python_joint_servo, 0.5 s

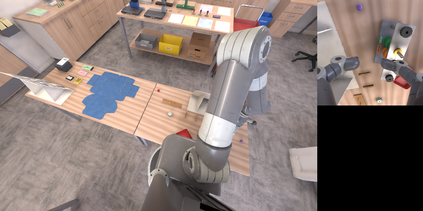R joints -16 41 -55 129 41 48 105, 397 -210 968, -4 1 -100, -96 26 5, 39, tips 0 -32 158, 30 125 157, 0 31 160, -30 125 156. Torso joints 871. Base. Camera 2 177 1721, 45 15 -88, 31 -95 0
arm.servo_j([-0.283, 0.722, -0.956, 2.243, 0.714, 0.839, 1.831])
arm.gripper.move(0.039)
arm.move_thumb(0.000, -0.032, 0.158)
arm.move_index(0.030, 0.125, 0.157)
arm.move_middle(0.000, 0.031, 0.160)
arm.move_ring(-0.030, 0.125, 0.156)
torso.move(0.871)
base.move(0.000, 0.000, 0.000)

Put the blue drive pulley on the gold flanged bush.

arm.servo_j([0.061, 0.818, -0.881, 1.954, 0.573, 0.961, 1.532])
arm.gripper.move(0.041)
arm.move_thumb(0.000, -0.033, 0.158)
arm.move_ring(-0.030, 0.125, 0.157)
